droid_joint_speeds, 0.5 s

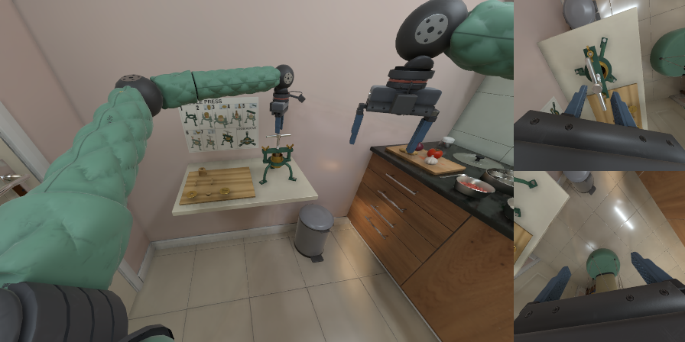R joints 112 39 -84 115 114 -100 79, 617 -80 362, 0 0 -100, 0 -100 0, 110. L joints 110 40 -102 84 104 -93 -44, 888 256 260, 0 0 -100, -100 -6 0, 44. Torso joints 565. Camera 146 37 534, 76 34 -55, 41 -91 0

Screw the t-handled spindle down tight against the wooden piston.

[0.00, 0.00, 0.00, 0.00, 0.00, 0.00, 0.00, 0.00, 0.13, 0.10, 0.06, 0.31, 0.09, -0.09, 0.23, 0.60, 0.000]
